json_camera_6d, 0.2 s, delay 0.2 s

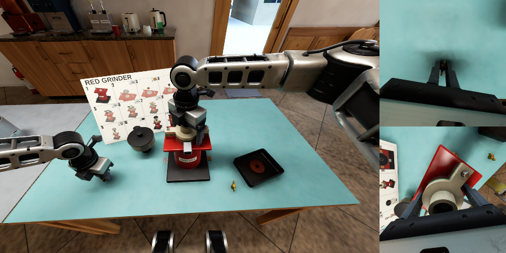R -9 24 438, 0 70 71, 74 48 -47, 96. L -327 196 493, 0 70 72, 99 11 -11, 15. Base. Head 0 46. Camera 506, 0 -70 -72
{"right": {"position": [-0.009, 0.024, 0.438], "rotation": [0.673, -0.528, 0.517, 0.739, 0.480, -0.473], "gripper": 0.096}, "left": {"position": [-0.327, 0.196, 0.493], "rotation": [0.159, -0.707, 0.689, 0.987, 0.112, -0.113], "gripper": 0.015}, "base": [0.000, 0.000, 0.000], "head": [-0.001, 0.798]}

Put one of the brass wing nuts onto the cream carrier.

{"right": {"position": [-0.007, -0.014, 0.397], "rotation": [0.663, -0.536, 0.522, 0.748, 0.475, -0.464], "gripper": 0.096}, "left": {"position": [-0.327, 0.154, 0.449], "rotation": [0.121, -0.711, 0.692, 0.993, 0.085, -0.086], "gripper": 0.000}, "base": [0.000, 0.000, 0.000], "head": [-0.001, 0.798]}
